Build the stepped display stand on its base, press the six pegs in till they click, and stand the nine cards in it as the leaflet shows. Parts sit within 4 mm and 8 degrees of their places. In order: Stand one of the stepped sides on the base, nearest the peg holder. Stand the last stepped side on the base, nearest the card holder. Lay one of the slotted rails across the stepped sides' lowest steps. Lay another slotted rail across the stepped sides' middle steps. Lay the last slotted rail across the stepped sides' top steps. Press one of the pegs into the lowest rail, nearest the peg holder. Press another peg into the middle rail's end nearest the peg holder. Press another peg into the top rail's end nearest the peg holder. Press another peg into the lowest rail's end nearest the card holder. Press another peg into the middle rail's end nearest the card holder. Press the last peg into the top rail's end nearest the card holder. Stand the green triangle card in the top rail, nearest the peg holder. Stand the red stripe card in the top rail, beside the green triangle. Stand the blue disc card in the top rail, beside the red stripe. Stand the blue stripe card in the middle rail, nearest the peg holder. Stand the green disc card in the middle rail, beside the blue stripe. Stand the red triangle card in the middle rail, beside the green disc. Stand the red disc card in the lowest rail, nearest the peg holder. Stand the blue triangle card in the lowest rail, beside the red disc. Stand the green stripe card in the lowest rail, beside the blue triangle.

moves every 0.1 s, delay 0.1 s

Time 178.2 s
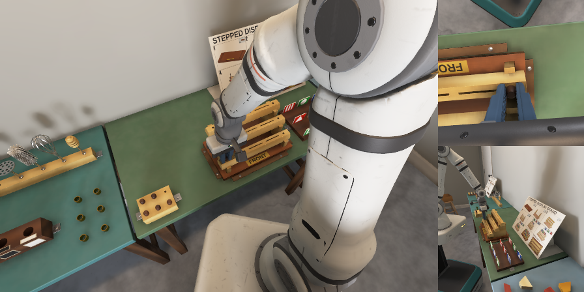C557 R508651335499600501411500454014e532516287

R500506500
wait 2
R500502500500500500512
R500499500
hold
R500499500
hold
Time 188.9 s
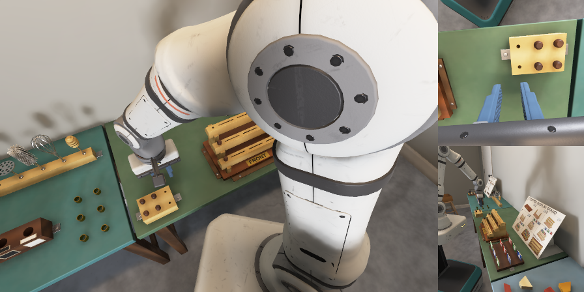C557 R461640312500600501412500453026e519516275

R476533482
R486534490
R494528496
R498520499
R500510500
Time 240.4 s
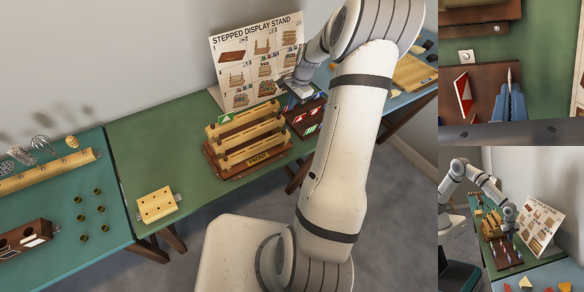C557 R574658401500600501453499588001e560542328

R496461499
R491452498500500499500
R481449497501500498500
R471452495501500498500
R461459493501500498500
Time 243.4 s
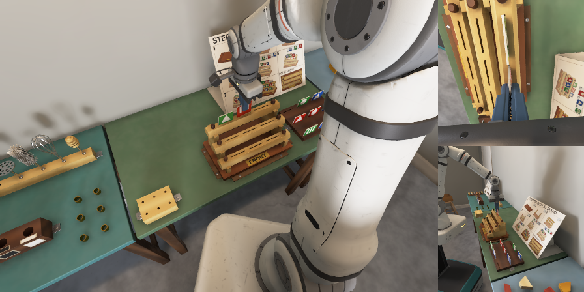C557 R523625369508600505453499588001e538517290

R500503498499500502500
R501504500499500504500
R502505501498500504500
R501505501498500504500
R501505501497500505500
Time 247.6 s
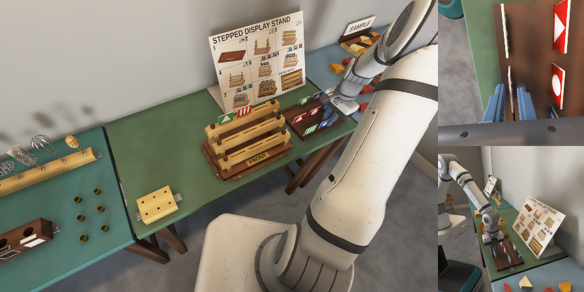C557 R606658381500600501453499588016e576537318

hold
hold
R500500500500500500484
hold
hold
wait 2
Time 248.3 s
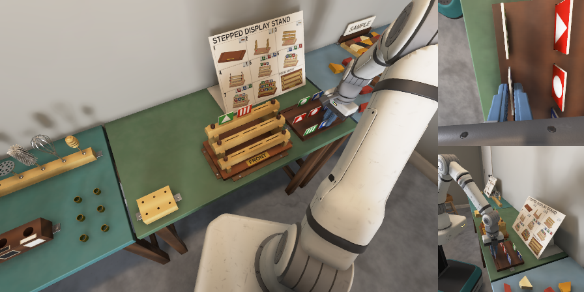C557 R606658381500600501453499588009e576538318

hold
R500494500
R500485500
R498472500
R495461499
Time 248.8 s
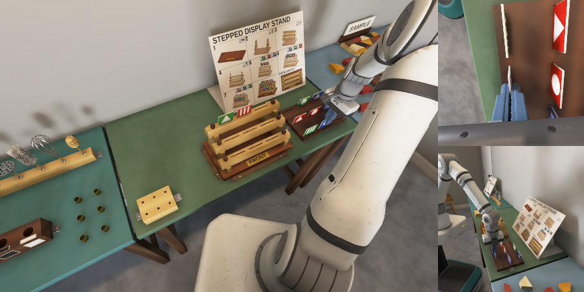C557 R606657381500600501453499588001e576536317

R489454500501500499500
R481452499
R472456498501500498500
R463463498
R456471497500500498500
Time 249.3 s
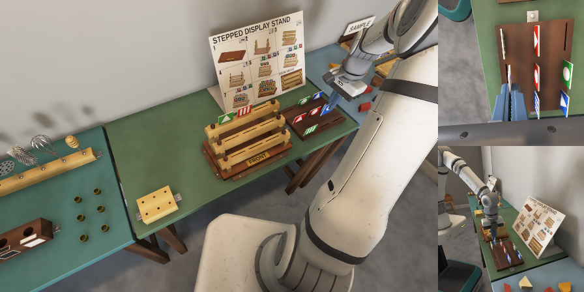C557 R600636380501600502453499588001e567526306

R452478498500500498500
R449484497501500498500
R448487497
R448489497501500499500
R447490497501500499500
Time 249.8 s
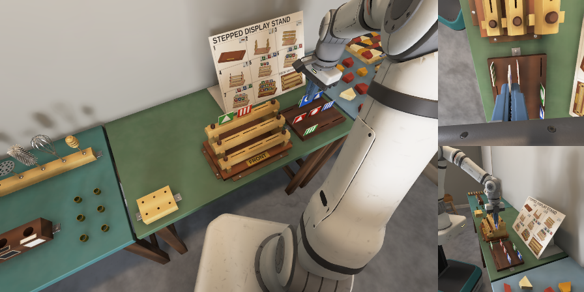C557 R574623379505600504453499588001e555520297

R447491497501500498500
R447493497
R451497497501500499500
R457502498
R469508498
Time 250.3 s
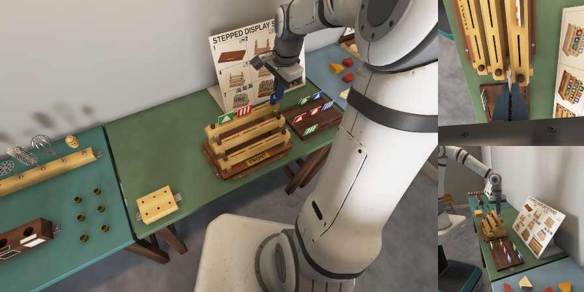C557 R547619377508600505453499588001e545517292

R484513499
R495512500
R499506500
hold
hold
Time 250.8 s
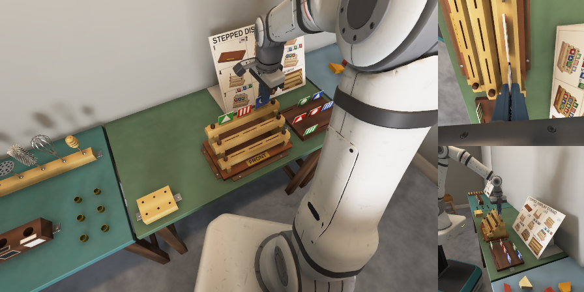C557 R539624377508600506453499588001e542518294

hold
R500501500
R501503499
R501505499
R500504500
R499502502
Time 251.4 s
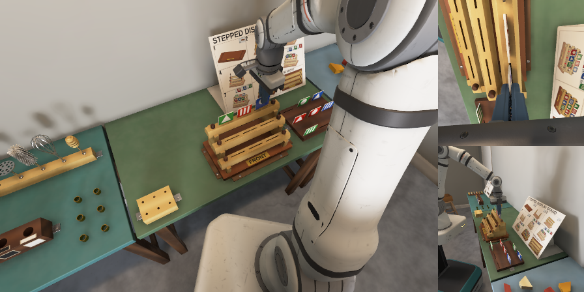C557 R539625376508600506453499588001e542518294

R499501502
R499501502
R499501500
R499501499
R500502498500500501500
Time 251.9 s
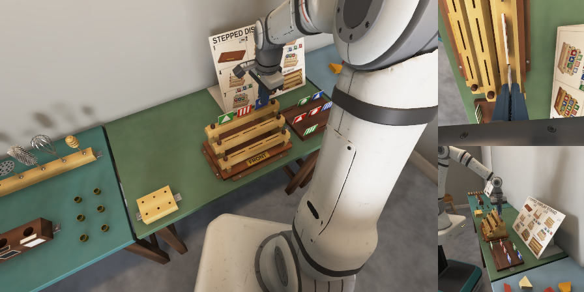C557 R538625377508600505453499588001e542518295

R501504499499500503500
R501505501498500504500
R501506501497500504500
R502505501497500504500
R502504501498500505500
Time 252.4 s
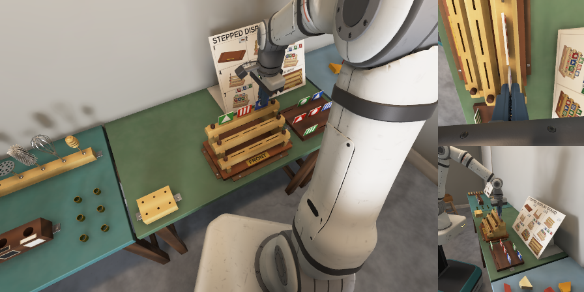C557 R539627377504600503453499588001e543519297

R501503501
hold
hold
hold
R500500500500500500515
hold
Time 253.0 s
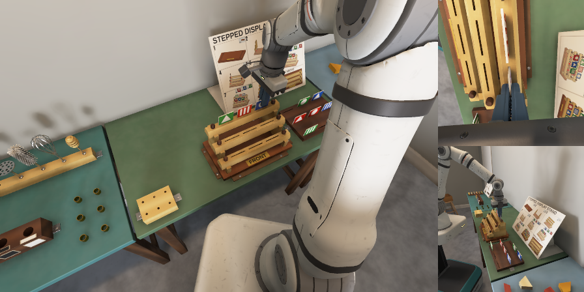C557 R539629377499600501453499588001e544520299

hold
hold
hold
hold
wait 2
R500489500
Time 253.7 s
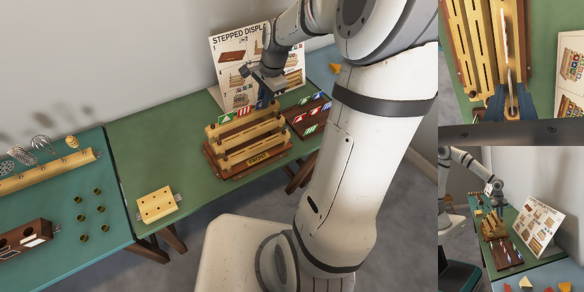C557 R539629377499600501453499588016e544520299

R502480501
R515476505
R531480511
R545489516
R551499517
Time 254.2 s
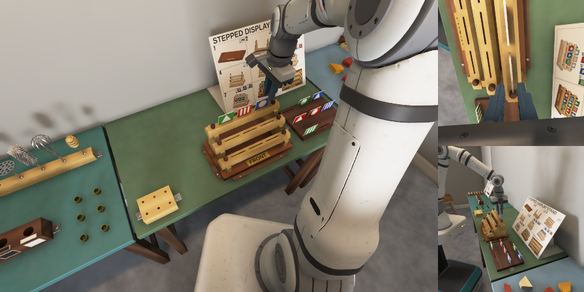C557 R543621379499600501453499588016e546519297

R553505518
R553507518
R553508518
R553508518
R553508518
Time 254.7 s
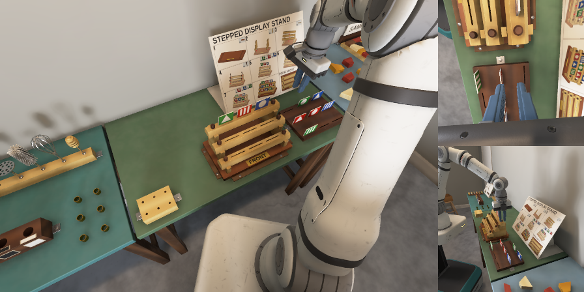C557 R569622388499600501453499588016e556524306

R553509518
R552512518
R551516518
R547523517
R543531515
